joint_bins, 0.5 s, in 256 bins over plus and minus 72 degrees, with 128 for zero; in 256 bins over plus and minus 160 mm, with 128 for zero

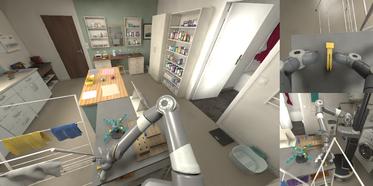R joints -6 65 58 129 62 -24 -36, 220 488 904, -16 55 -82, 95 32 4, 29, tips 0 -27 158, 30 124 157, 0 25 160, -30 124 157. Torso joints 853. Base. Camera 27 170 1738, 80 12 -58, 14 -99 0

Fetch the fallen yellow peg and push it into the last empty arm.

101 113 113 115 176 132 102 48 128 128 128 128 128 128 128 128 128 128 128 128 128 128 128 128
